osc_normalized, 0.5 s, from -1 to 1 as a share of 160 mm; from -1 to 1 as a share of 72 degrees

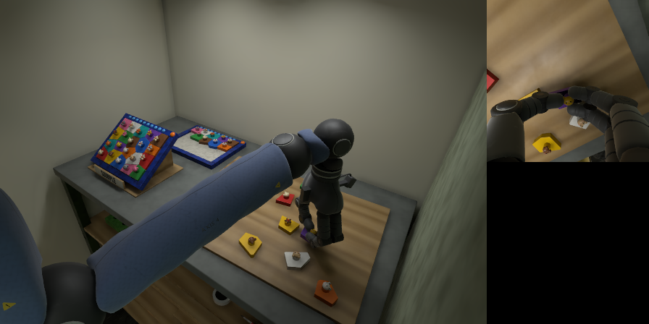R 496 -733 46, 0 0 -100, -85 -53 0, 5, tips 0 -17 158, 15 10 160, -15 10 160. Base. Camera -20 -671 563, 82 18 -54, 23 -97 2

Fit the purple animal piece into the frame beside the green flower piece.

[0.285, 0.334, 0.106, -0.003, 0.002, 0.026, 0.99, 0.000, 0.000, 0.000, 0.000, 0.000, 0.000, 0.000, 0.000, 0.000, 0.000, 0.000, 0.000]
